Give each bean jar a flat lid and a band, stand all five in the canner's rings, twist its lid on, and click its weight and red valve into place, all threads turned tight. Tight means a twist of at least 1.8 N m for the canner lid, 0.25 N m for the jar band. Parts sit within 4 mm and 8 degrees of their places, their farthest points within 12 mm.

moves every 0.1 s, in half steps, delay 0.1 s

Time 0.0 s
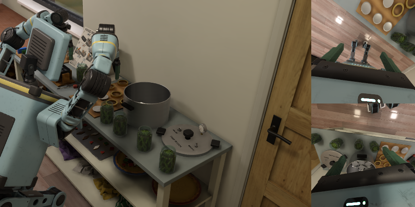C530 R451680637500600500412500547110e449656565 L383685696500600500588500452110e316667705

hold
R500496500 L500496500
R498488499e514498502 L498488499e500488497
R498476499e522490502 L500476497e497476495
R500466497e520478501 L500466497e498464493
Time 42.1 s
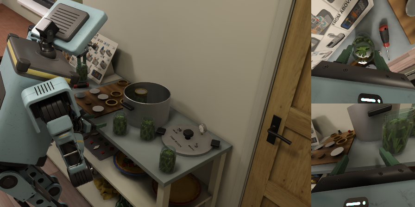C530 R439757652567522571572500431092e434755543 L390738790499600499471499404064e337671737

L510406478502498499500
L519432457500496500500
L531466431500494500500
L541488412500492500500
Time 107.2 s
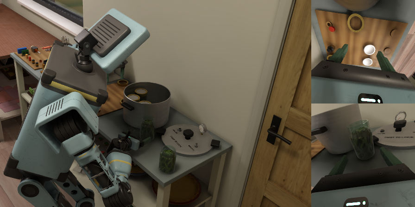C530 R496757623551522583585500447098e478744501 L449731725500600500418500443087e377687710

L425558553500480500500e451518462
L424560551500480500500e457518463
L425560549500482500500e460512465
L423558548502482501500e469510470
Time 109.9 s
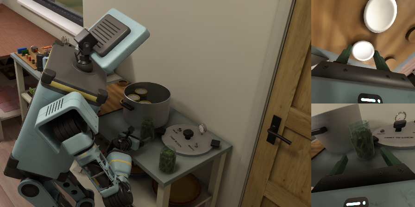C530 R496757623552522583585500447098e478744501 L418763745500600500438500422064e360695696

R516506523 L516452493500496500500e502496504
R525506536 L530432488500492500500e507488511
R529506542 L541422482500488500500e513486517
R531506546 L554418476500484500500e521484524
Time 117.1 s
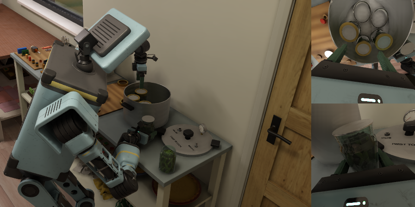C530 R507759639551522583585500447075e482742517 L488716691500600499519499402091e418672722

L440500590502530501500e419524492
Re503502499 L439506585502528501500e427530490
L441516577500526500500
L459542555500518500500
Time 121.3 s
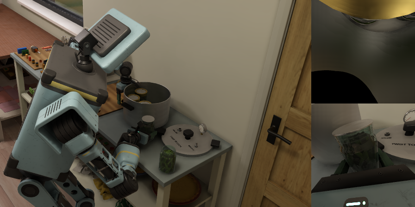C530 R507759639552522583585500447075e482742517 L468763719499600500431500428091e397679719

hold
L500498500500500500472
hold
L500500500
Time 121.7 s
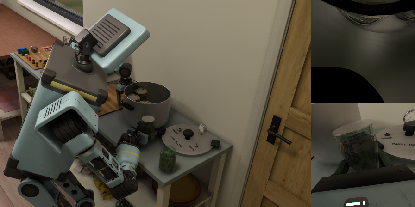C530 R507759639552522583585500447075e482742517 L468764719500600500431500428082e397679719

hold
hold
hold
L500480500e491510495
L500454500
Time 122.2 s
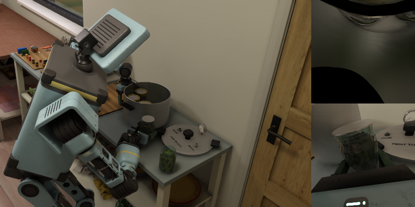C530 R507759639552522583585500447075e482742517 L468764719500600500431500428073e397679719

L500426500
L498406499
L498396499
L500394500
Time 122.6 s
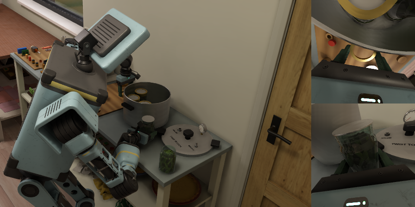C530 R507759639552522583585500447075e482742517 L468747719500600500430500428073e392680718

L501392498e498504499
L503394495499496502500e510504503
L511398485499486502500e527496509
L522406474500476500500
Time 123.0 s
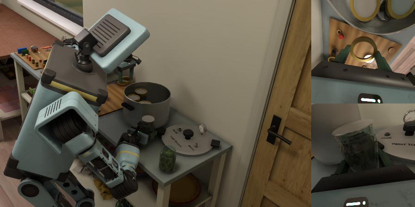C530 R507759639552522583585500447075e482742517 L468724718500600500432500427073e392680718

L537428457500460500500
L548450442500448500500
L551474433500440500500
L551490428498436499500
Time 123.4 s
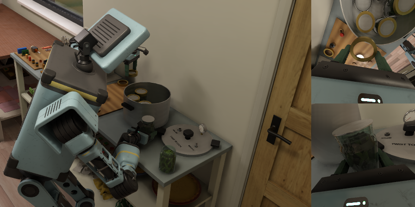C530 R507759639552522583585500447075e482742517 L477710708500600501459501409073e402676720

L551498425498434499500
L552502424498434499500
L548502422498434499500
L545500420498434499500
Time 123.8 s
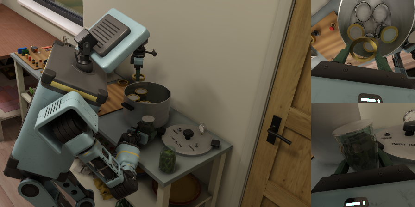C530 R507759639552522583585500447075e482742517 L488709692499600501506501400073e417671722

L542500420498434499500e571476493
L540504419498434499500e572474489
L537510417498434499500e575476483
L534518418498436499500
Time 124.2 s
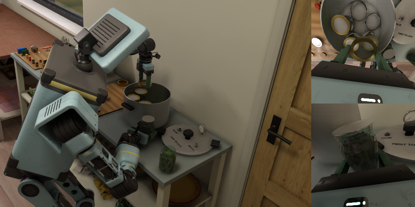C530 R507759639552522583585500447075e481742517 L496710675499600500553501415073e433666720

L531526419498436499500
L528536421498438499500
L526546425498442499500
L523550430498446499500
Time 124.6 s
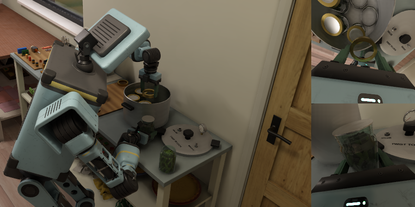C530 R507759639552522583585500447075e482742517 L503716657499600500585501448073e449664714

L516544445498458499500e547498474
L511532462498470499500e533498480
L505514480
L501506494500496500500
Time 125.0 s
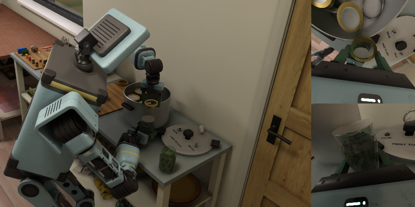C530 R507759639552522583585500447075e482742517 L506725647500600500596500473073e460664709

hold
hold
L496504484
L491510464
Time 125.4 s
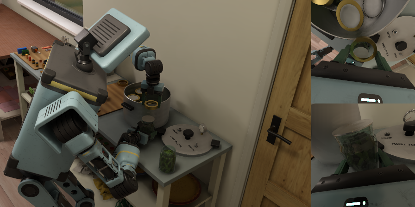C530 R507759639552522583585500447075e482742517 L506725646500600500597500474073e461664708

L488524453
L488536453
L491548464
L493552477
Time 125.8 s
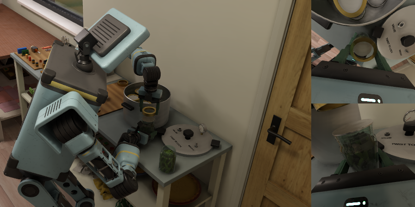C530 R507759639552522583585500447075e482742517 L504731637500600500596500474073e467666704

L497544489
L500532496498504499500
L500518500500522500500
L500510500501548498500e500496500
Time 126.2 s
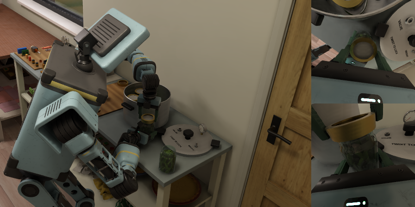C530 R507759639552522583585500447075e482742517 L503739635499600500596501471073e470671703

L497510501500578500500e499496502
L496510502500600500500e496500502
L498510503500610500500e495502504
L498510503500614500500e496502502
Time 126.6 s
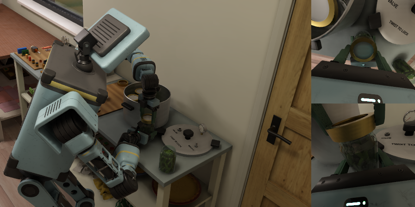C530 R507759639552522583585500447075e482742517 L502739635500600500562500422073e470670703

L498508503502614501500e498502503
L500508504502614501500e499502502
L500508504502614501500e499500502
L501508505503614499500
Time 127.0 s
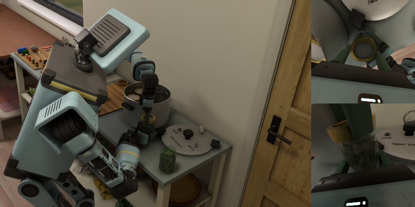C530 R507759639552522583585500447075e482742517 L502739636500600499483499401073e469669703

L501508505503614499500
L501508505503614499500e501498498
L504508505503612499500e502492497
L504508505504612498500
